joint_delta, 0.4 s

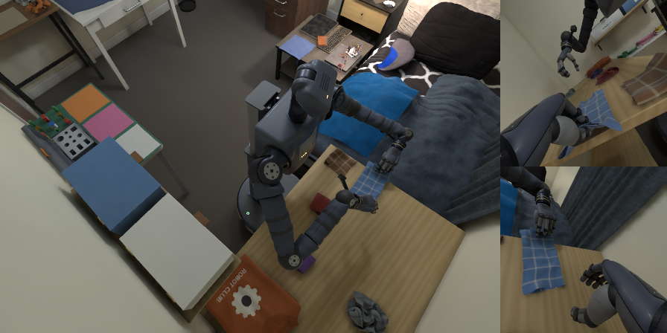R joints 58 34 -78 123 34 -65 45, 442 16 132, 10 10 -99, 71 69 14, 50, tips 15 15 124, 21 79 125, 4 79 126, -13 80 121, -28 82 110. L joints 12 41 -6 70 109 -94 -99, 434 307 15, 2 -53 -85, -3 85 -53, 0, tips 14 -38 125, 22 -50 126, 2 -51 126, -13 -47 121, -28 -49 110. Torso joints 720. Base. Camera 301 -566 1310, -29 33 -90, 79 62 -3

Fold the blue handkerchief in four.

R500500500500500500500501t500500500i500500500m500500500r500500500l500500500 L481525503615473542595500t505462481i497521490m502510495r500500500l500500500 B500500500
